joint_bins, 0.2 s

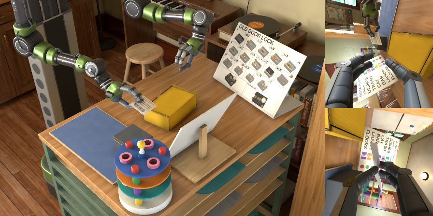R joints -15 -9 96 -18 -44 6, 600 -114 153, 98 18 -11, 6 27 96, 0, tips 0 -9 145, 12 5 146, -12 5 147. L joints 10 26 71 27 -100 -92, 629 134 214, 5 -92 -39, -2 39 -92, 27, tips 0 22 146, 12 -21 146, -12 -22 147. Torso joints 788. Base. Camera 1597 -1097 1160, -53 60 -60, 77 64 -4

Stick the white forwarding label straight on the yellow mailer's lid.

111 132 125 126 130 166 0 128 127 129 128 128 128 128 128 128 128 128 128 128 128 128 55 128 128 128 128 128 128 128 128 128 128 128 128 128
